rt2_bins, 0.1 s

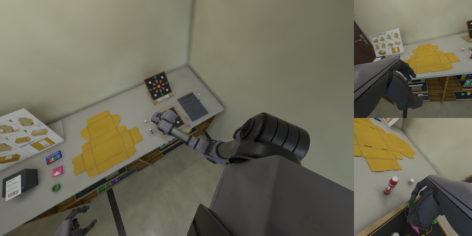R 486 -281 831, 0 0 -100, 100 1 0, 4, tips 15 31 109, 22 54 110, 5 45 63, -12 42 56, -28 40 51. L 439 281 1013, -7 -34 -94, -98 18 1, 50, tips 15 -14 124, 23 -79 125, 5 -79 125, -11 -41 66, -27 -38 59. Base. Head -60 65. Camera 190 -53 1660, 21 -37 -90, -87 -50 0

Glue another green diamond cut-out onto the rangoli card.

0 127 124 123 128 128 127 255 128 128 128 128 128 128 128 128 128 128 128 128 128 128 128 128 128 128 128 128 128 121 128 128 128 128 128 128 128 128 128 128 128 128 128 128 128 128 128 128 128 128
